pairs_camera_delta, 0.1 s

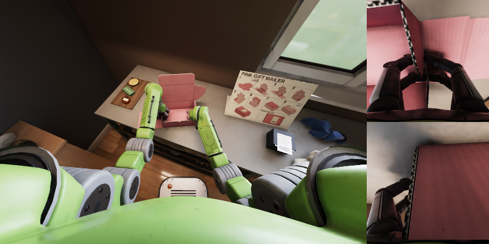R 78 -51 868, -3 -5 100, -100 6 -3, 5, tips 19 -16 129, 18 5 126, -18 5 129, -18 -16 128. L -154 -37 860, 1 50 87, -100 -1 2, 0, tips 19 -3 137, 18 -16 143, -18 -8 124, -18 8 124. Base. Head 0 60. Camera 745, 0 -50 -87

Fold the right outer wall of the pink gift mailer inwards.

R: position x=+1 y=+7 z=+13 rotation rx=-0.4 ry=+0.0 rz=+0.5 grip=-5 thumb thumb_x=+0 thumb_y=+5 thumb_z=-2 index index_x=+0 index_y=-2 index_z=+0 middle middle_x=+0 middle_y=-9 middle_z=-4 ring ring_x=+0 ring_y=+6 ring_z=-2 | L: position x=+0 y=+0 z=+1 rotation rx=-0.1 ry=-0.2 rz=+0.0 thumb thumb_x=+0 thumb_y=-8 thumb_z=-6 index index_x=+0 index_y=+12 index_z=-5 middle middle_x=+0 middle_y=+9 middle_z=-5 ring ring_x=+0 ring_y=-9 ring_z=-6 | base forward=+0 left=+0 turn_left=+0.0
